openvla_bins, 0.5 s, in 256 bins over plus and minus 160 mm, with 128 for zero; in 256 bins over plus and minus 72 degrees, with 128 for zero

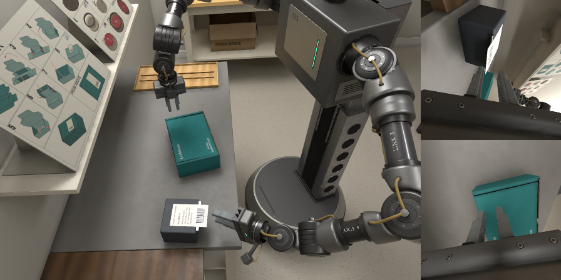R -142 -127 1180, 6 67 74, 96 -23 13, 20. L 24 233 930, -83 -16 53, -27 -72 -64, 25. Base. Camera 943, -6 -67 -74

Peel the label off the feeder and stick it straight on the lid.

128 128 128 128 128 128 47 103 132 140 133 120 135 32 128 128 128
